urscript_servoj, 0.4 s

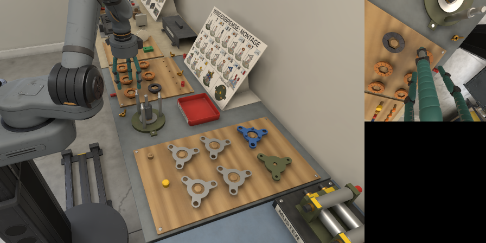R joints 27 -89 38 103 -12 46 68, 375 262 923, 0 -1 -100, -30 -95 1, 76. Torso joints 794. Base. Camera 247 -659 1549, 27 68 -68, 93 -36 1
servoj([0.4727, -1.5589, 0.6623, 1.7950, -0.2089, 0.8027, 1.1796])
rq_move(103)
set_torso([0.794])
set_base([0.000, 0.000, 0.0000])

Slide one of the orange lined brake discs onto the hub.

servoj([0.4839, -1.5682, 0.7168, 1.7979, -0.1894, 0.7344, 1.2050])
set_base([0.000, 0.000, -0.0001])
